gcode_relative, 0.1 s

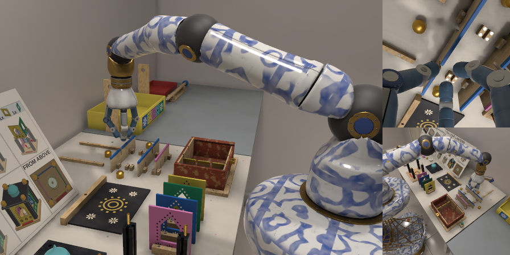R 686 -82 871, 1 0 -100, -95 -30 -1, 19, tips 0 -18 146, 15 9 147, -15 8 147. Base. Camera 38 641 1273, 46 -81 -36, -86 -51 4

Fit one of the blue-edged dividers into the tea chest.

G91 G1 X0.1 Y-0.6 Z-9.5 A0.2 B0.2 C-0.3 S19.8
